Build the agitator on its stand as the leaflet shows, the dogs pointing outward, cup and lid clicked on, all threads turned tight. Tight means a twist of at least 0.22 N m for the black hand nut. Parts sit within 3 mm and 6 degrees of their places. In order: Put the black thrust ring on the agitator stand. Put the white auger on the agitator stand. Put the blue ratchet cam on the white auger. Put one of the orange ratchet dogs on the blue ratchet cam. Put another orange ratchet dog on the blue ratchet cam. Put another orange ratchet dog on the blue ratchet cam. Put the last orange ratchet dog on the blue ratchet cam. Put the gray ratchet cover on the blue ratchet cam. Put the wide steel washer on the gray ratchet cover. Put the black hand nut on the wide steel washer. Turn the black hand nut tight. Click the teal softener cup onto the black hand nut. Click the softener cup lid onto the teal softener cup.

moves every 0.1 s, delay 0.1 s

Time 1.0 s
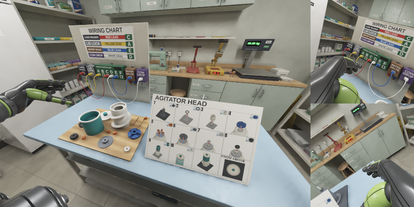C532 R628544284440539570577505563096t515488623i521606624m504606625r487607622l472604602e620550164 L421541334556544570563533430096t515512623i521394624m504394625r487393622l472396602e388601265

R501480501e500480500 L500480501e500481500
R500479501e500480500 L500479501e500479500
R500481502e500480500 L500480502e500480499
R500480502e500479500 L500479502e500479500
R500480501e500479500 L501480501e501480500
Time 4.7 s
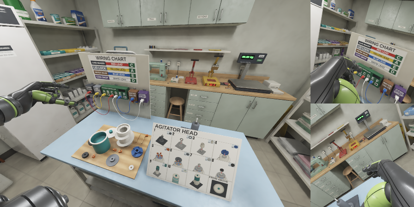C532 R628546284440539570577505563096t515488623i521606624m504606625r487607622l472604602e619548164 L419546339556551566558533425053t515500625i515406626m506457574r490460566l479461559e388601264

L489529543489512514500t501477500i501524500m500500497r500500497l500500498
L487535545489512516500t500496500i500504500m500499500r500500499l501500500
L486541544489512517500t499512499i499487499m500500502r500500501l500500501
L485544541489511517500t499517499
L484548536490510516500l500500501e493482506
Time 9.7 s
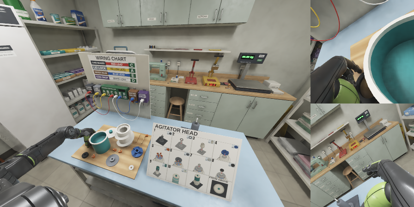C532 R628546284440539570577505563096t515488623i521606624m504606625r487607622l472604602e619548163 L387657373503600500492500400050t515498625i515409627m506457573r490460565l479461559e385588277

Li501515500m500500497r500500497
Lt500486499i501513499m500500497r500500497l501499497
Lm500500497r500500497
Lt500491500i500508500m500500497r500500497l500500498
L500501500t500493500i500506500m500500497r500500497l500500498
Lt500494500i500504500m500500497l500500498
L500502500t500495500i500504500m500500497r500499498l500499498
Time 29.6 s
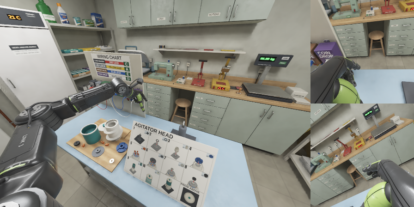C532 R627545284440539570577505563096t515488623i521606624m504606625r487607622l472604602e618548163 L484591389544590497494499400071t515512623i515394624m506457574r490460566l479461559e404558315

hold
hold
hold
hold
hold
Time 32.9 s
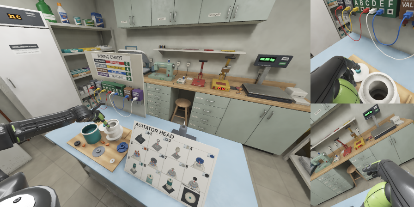C532 R628545284440539570577505563096t515488623i521606624m504606625r487607622l472604602e619548163 L419617379533591524559500419071t515512623i515394624m506457574r490460566l479461559e380557282

hold
hold
L506505504
L512511508
L514516510
L511516509
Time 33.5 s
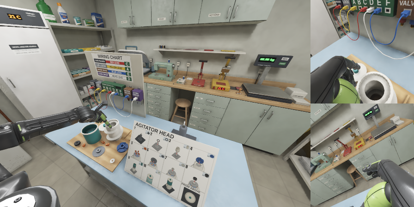C532 R628545284440539570577505563096t515488623i521606624m504606625r487607622l472604602e619548163 L422620381533591524559500419071t515512623i515394624m506457574r490460566l479461559e382558286

L507514505
L502512501
L501507499
hold
hold
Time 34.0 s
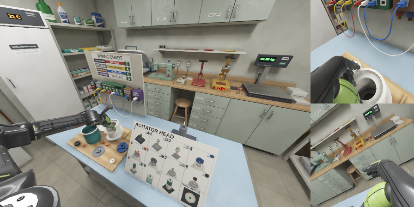C532 R628545284440539570577505563096t515488623i521606624m504606625r487607622l472604602e619548163 L425627383533591524559500419071t515512623i515394624m506457574r490460566l479461559e384560290

hold
Lt500491501i500505501
hold
Lt500492501i500506501
Lt500500501i500508501
Lt501485502i500517503m500500499r500500499l500500499
Lt501467500i501531502m500500497r500500497l500500498
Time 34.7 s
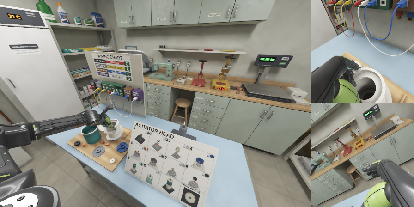C532 R628545284440539570577505563096t515488623i521606624m504606625r487607622l472604602e619548163 L425627383533591524559500419061t515506625i515402625m506457574r490460566l479461559e384560290

Lt502452496i502543498l501500497
Lt502455496i502544498m500500497r500500497
Lt502457496m500500497r500500497l501499497
Lm500500497r500500497
Lm500500497r500500497l500500498
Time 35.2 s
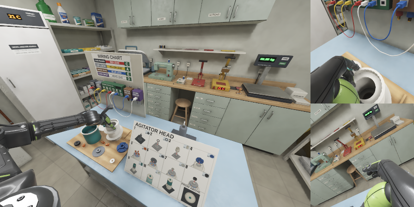C532 R628545284440539570577505563096t515488623i521606624m504606625r487607622l472604602e619548163 L425627383533591524559500419057t515502625i515402625m506457569r490460561l479460555e384560290

Lm500500497r500500497l500500498
hold
L499495499m500500497r500499498l500499498
L499488500
L502478500500501500500
L508470499500503500500m500499499r499499499l500499499
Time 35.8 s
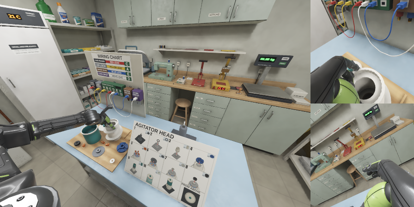C532 R628545284440539570577505563096t515488623i521606624m504606625r487607622l472604602e619548163 L425625383533591524559500419057t515502625i514402625m506457564r491459557l479459552e384559289

L519465498500506500500
L534464498500511500500
L547465499500515500500t502457496m500499499r500498499
L554465499500517499500
Re499500500 L555465498500517499500e513497522
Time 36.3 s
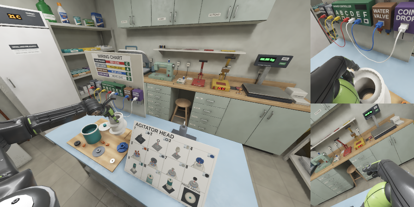C532 R628545284440539570577505563096t515488623i521606624m504606625r487607622l472604602e619548163 L438609383536591519546500411058t514502625i514402625m506456563r490458556l478459551e385559292

L555465498500517500500
L556464497500518500500
L556467496500518500500
L556468496500518499500
L557469495500519499500
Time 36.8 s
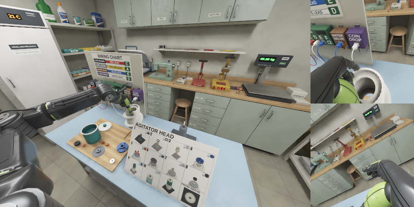C532 R628545284440539570577505563096t515488623i521606624m504606625r487607622l472604602e619548163 L468592381540591506515499401058t514502625i514402625m506455562r490457556l478459551e394557305

L557470494500519500500e531488527
L558472493501518500500
L560475492501518499500
L560479492500518499500
L561482491501518499500
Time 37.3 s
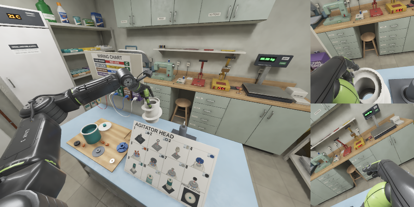C532 R628545284440539570577505563096t515488623i521606624m504606625r487607622l472604602e619548163 L503577378540591490477499403058t514502625i514402625m506455562r490457556l478459551e416551322

L562485490501518499500e545492519
L561488489501518499500e547492516
L560489489501517499500e551495514
L555494490501515499500e548499510
L547498491501513498500e541501506
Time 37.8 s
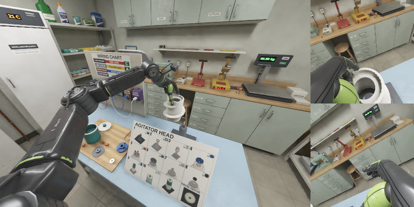C532 R628545283440539570577505563096t515488623i521606624m504606625r487607622l472604602e618548162 L536571372535591478447500415058t514502625i514402625m506455562r490457556l478459551e442548330

L532506494501510498500
L514517497
L501525499
L497526500
L497523500
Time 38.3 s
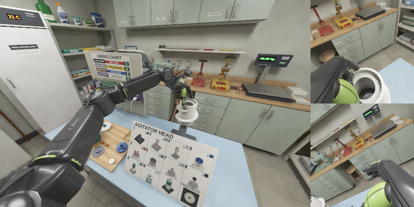C532 R628545283440539570577505563096t515488623i521606624m504606625r487607622l472604602e618548162 L547577370534591475437502422058t514502625i514402625m506455562r490457556l478459551e448552331

L498518500
L499511499
hold
hold
hold
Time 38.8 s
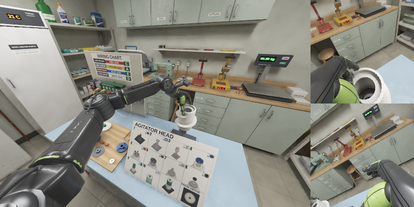C532 R628545283440539570577505563096t515488623i521606624m504606625r487607622l472604602e618548162 L548586370534591475438502422058t514502625i514402625m506455562r490457556l478459551e447557331

Lt501457496i504545498
hold
L498498499
L497498499
Lt505458497
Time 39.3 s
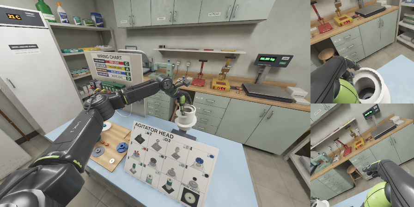C532 R628545283440539570577505563096t515488623i521606624m504606625r487607622l472604602e618548162 L547586370534591475438502422058t512501624i516402625m506455562r490457556l478459551e447557331

hold
hold
Le501493500
Le500484500
L498497499t505457496e499480499
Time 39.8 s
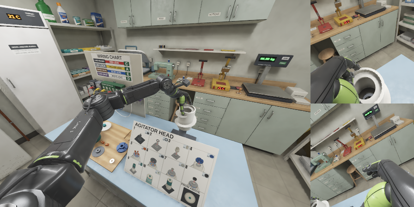C532 R628545283440539570577505563096t515488623i521606624m504606625r487607622l472604602e618548162 L547586370534591475438502422058t513502625i517402625m506455562r490457556l478459551e446554331

L499497499e499480498
Le502479498
Le501479497
Le502485498
hold
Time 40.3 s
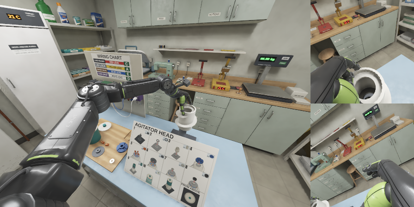C532 R628545283440539570577505563096t515488623i521606624m504606625r487607622l472604602e618548162 L547586370534591475438502422058t514501625i517402625m506455562r490457556l478459551e446544330

Lt505457496
hold
hold
L499501501500500502500
L499504502499500504500
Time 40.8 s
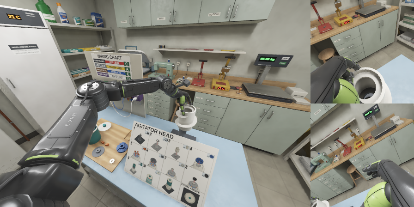C532 R628546283440539570577505563096t515488623i521606624m504606625r487607622l472604602e618548162 L547586370534591475438502422058t516502625i516402625m506455562r490457556l478459551e446543330

L500507502
L499509501
L498513500
L498518499
L498524499e503509502
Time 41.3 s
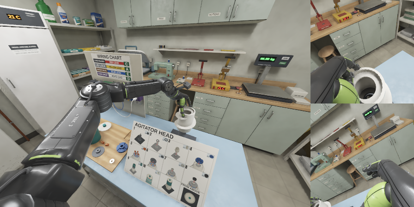C532 R628546283440539570577505563096t515488623i521606624m504606625r487607622l472604602e618548162 L547592371531592474438499422058t516502625i516402625m506455562r490457556l478459551e448545330

L498529499e503511502
L499532499e503516502
L499532500e505515502
L499532500
L498529499
